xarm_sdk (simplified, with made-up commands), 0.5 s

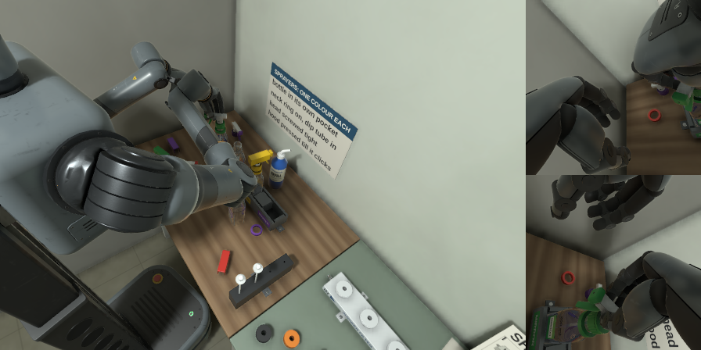R 572 138 226, 19 -20 -96, 76 65 2, 12, tips 17 32 123, 25 60 124, 6 61 124, -13 57 121. L 532 254 254, 0 1 -100, -98 -18 -1, 39, tips 17 -19 123, 26 -75 125, 6 -74 125, -15 -75 121. Base. Camera -6 -488 907, 54 35 -77, 63 -77 9
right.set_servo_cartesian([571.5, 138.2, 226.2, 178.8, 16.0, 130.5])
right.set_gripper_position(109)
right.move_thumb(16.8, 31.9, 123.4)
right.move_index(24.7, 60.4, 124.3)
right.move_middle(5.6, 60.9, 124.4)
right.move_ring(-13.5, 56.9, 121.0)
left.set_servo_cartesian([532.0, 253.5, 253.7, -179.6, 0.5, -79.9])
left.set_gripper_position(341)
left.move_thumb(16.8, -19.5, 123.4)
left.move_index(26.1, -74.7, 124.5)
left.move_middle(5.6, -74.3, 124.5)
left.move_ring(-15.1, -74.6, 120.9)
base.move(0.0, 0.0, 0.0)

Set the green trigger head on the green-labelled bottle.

right.set_servo_cartesian([574.0, 139.9, 224.9, 178.8, 16.1, 123.3])
right.set_gripper_position(0)
right.move_thumb(18.2, 51.9, 116.5)
right.move_index(23.8, 49.3, 120.4)
right.move_middle(5.6, 54.7, 121.9)
right.move_ring(-13.5, 53.9, 120.0)
left.set_servo_cartesian([532.3, 253.3, 253.6, -179.7, 0.5, -79.9])
left.set_gripper_position(343)
left.move_thumb(16.8, -19.1, 123.5)
left.move_index(26.0, -74.8, 124.5)
left.move_middle(5.6, -74.2, 124.5)
left.move_ring(-15.5, -74.4, 120.9)
